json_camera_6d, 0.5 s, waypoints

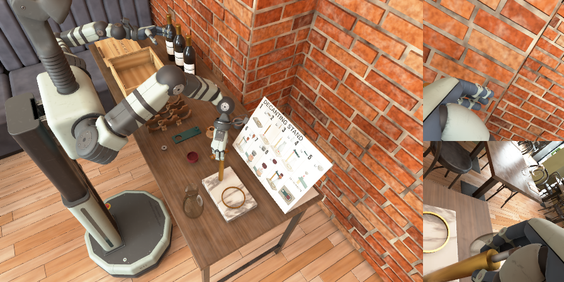R 39 55 1107, 1 62 78, -27 76 -60, 14, tips 13 24 105, 21 53 105, 6 50 105, -9 36 47. L -217 -462 1254, 81 55 -20, -57 65 -50, 81, tips 13 10 103, 18 -89 104, 3 -89 105, -11 -90 102. Base. Camera 1112, 1 -63 -78
{"right": {"position": [0.039, 0.055, 1.107], "rotation": [0.963, 0.208, -0.172, -0.270, 0.757, -0.595], "gripper": 0.014, "thumb": [0.013, 0.024, 0.105], "index": [0.021, 0.053, 0.105], "middle": [0.006, 0.050, 0.105], "ring": [-0.009, 0.036, 0.047]}, "left": {"position": [-0.217, -0.462, 1.254], "rotation": [0.146, -0.524, -0.839, -0.571, 0.648, -0.504], "gripper": 0.081, "thumb": [0.013, 0.010, 0.103], "index": [0.018, -0.089, 0.104], "middle": [0.003, -0.089, 0.105], "ring": [-0.011, -0.090, 0.102]}, "base": [0.000, 0.000, 0.000]}

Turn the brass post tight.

{"right": {"position": [0.039, 0.053, 1.108], "rotation": [0.381, 0.723, -0.576, -0.924, 0.305, -0.230], "gripper": 0.000, "thumb": [0.015, 0.036, 0.101], "index": [0.019, 0.045, 0.103], "middle": [0.005, 0.044, 0.103], "ring": [-0.009, 0.036, 0.047]}, "left": {"position": [-0.217, -0.462, 1.253], "rotation": [0.146, -0.523, -0.840, -0.571, 0.649, -0.503], "gripper": 0.081, "thumb": [0.013, 0.010, 0.103], "index": [0.018, -0.089, 0.104], "middle": [0.003, -0.089, 0.105], "ring": [-0.011, -0.090, 0.102]}, "base": [0.000, 0.000, 0.000]}
